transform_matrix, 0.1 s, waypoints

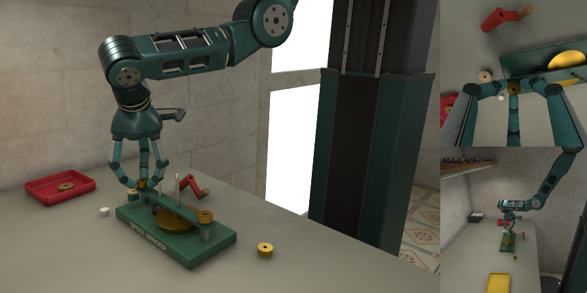R 435 -109 77, 0 1 -100, 49 87 0, 26, tips 0 -21 152, 19 11 152, -18 10 152. Base. Camera 628 484 340, -51 -80 -31, -84 54 0
matrix: -0.873 0.488 -0.003 0.435 0.488 0.873 0.007 -0.109 0.006 0.005 -1.000 0.077; gripper: 0.026; thumb: 0.000 -0.021 0.152; index: 0.019 0.011 0.152; middle: -0.018 0.010 0.152
base: 0.000 0.000 0.000

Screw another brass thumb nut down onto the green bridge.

matrix: -0.999 -0.040 0.002 0.435 -0.040 0.999 0.002 -0.109 -0.002 0.002 -1.000 0.077; gripper: 0.030; thumb: 0.000 -0.024 0.152; index: 0.020 0.012 0.151; middle: -0.020 0.012 0.152
